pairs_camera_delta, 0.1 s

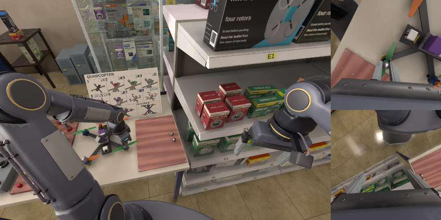R 276 133 423, 0 70 71, -97 -16 16, 110. L -207 172 726, 0 70 72, -68 -52 51, 18. Base. Camera 701, 0 -70 -72

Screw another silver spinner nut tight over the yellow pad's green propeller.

R: position x=+0 y=+0 z=+0 rotation rx=+0.1 ry=+0.0 rz=+0.0 | L: position x=+0 y=+0 z=+0 rotation rx=+0.2 ry=+19.3 rz=+19.7 grip=-18 | base forward=+0 left=+0 turn_left=+0.0
